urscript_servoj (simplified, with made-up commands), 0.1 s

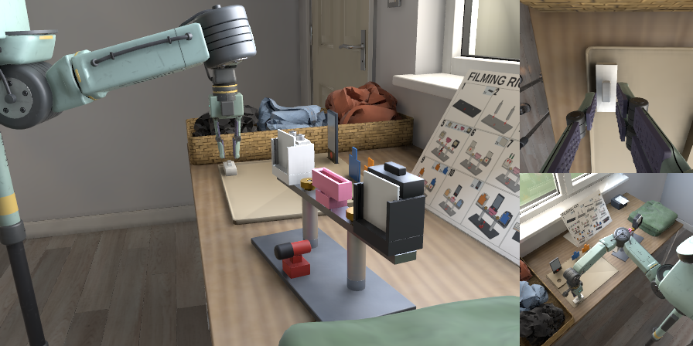R joints 13 103 -96 104 -78 82 2, 612 311 64, 0 -1 -100, 100 -3 0, 24. Torso joints 602. Base. Camera 464 -927 376, 17 94 -29, 98 -19 -5
servoj([0.2229, 1.8006, -1.6754, 1.8159, -1.3665, 1.4246, 0.0266])
rq_move(204)
set_torso([0.602])
set_base([0.000, 0.000, 0.0000])

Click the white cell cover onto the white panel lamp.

servoj([0.2213, 1.7972, -1.6783, 1.8169, -1.3753, 1.4150, 0.0298])
set_base([0.000, 0.000, -0.0002])
